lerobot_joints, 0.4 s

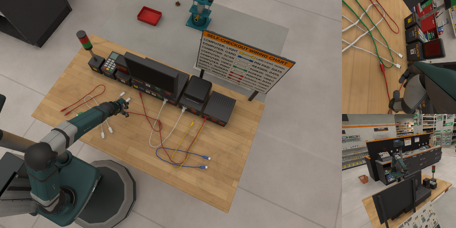R joints -86 25 106 17 -49, 110 562 924, 46 6 -89, -55 80 -23, 13, tips 17 27 106, 17 67 108, 6 44 74. Torso joints 570. Base. Camera 531 265 2088, -15 31 -94, 90 43 0
{"j1.pos": -86.5, "j2.pos": 24.8, "j3.pos": 106.3, "j4.pos": 16.8, "j5.pos": -48.8, "grip.pos": 14, "thumb_x.pos": 17.1, "thumb_y.pos": 26.9, "thumb_z.pos": 106.3, "index_x.pos": 17.4, "index_y.pos": 66.7, "index_z.pos": 107.9, "middle_x.pos": 6.5, "middle_y.pos": 43.5, "middle_z.pos": 74.3, "t1.pos": 569.6, "forward.pos": 0.0, "left.pos": 0.0, "turn_left.pos": 0.0}

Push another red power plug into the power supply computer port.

{"j1.pos": -86.0, "j2.pos": 23.5, "j3.pos": 108.9, "j4.pos": 11.5, "j5.pos": -31.6, "grip.pos": 14, "thumb_x.pos": 17.1, "thumb_y.pos": 26.9, "thumb_z.pos": 106.3, "index_x.pos": 17.5, "index_y.pos": 66.4, "index_z.pos": 107.8, "middle_x.pos": 6.5, "middle_y.pos": 43.5, "middle_z.pos": 74.4, "t1.pos": 569.6, "forward.pos": 0.1, "left.pos": 0.0, "turn_left.pos": 0.0}
